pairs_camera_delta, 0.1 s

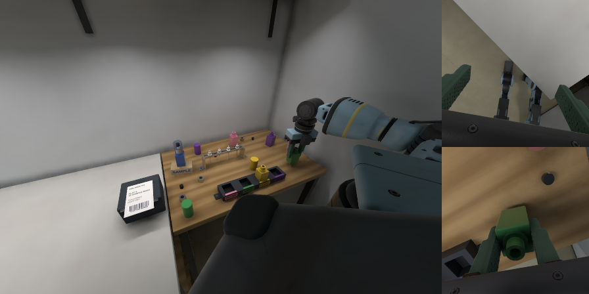R 326 32 656, 0 82 57, 99 -9 14, 36. L -329 173 75, 0 82 57, 54 -48 69, 110. Head -57 34. Camera 457, 0 -82 -57

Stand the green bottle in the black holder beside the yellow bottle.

R: position x=-21 y=-21 z=-31 rotation rx=+0.0 ry=-1.0 rz=-0.7 grip=-36 | L: position x=+0 y=+0 z=+0 rotation rx=+0.0 ry=-0.1 rz=+0.0 | head pan=+0.1 tilt=+0.0
